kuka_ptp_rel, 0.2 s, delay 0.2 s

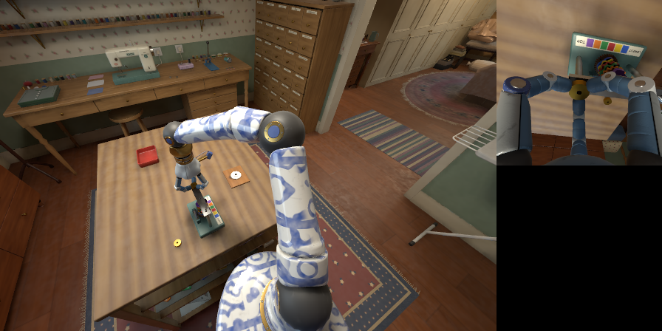R joints 14 45 59 91 -41 68 -120, 512 206 135, 0 0 -100, -99 10 0, 22, tips 0 -19 132, 16 10 132, -16 9 132. Torso joints 510. Base. Camera 17 129 720, 67 -19 -72, -28 -96 0

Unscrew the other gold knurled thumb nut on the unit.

PTP_REL {A1 0.09, A2 -0.07, A3 0.08, A4 0.03, A5 0.05, A6 0.02, A7 -0.39}
GRIP(28.1)
SET_thumb({thumb_x 0.0, thumb_y -3.8, thumb_z -0.2})
SET_index({index_x 2.7, index_y 1.9, index_z -0.1})
SET_middle({middle_x -1.5, middle_y 1.4, middle_z 0.3})
